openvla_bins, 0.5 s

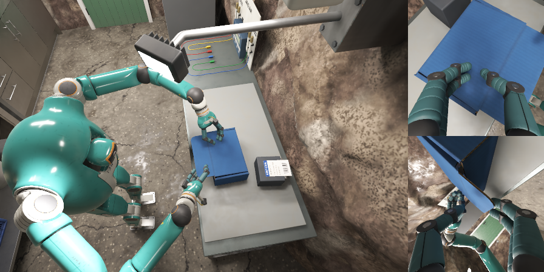R -15 149 930, 27 -54 80, -67 48 56, 47, tips 0 -31 145, 12 32 146, -12 33 147. L 56 18 1008, 39 79 47, -77 56 -30, 15, tips 0 16 146, 12 -16 147, -12 -17 147. Base. Camera 1005, -3 -51 -86

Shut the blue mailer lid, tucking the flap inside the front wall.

125 137 113 128 128 128 95 128 128 128 128 128 128 128 128 128 127 132 134 128 128 128 30 128 128 128 128 128 128 128 128 128 128 128 128
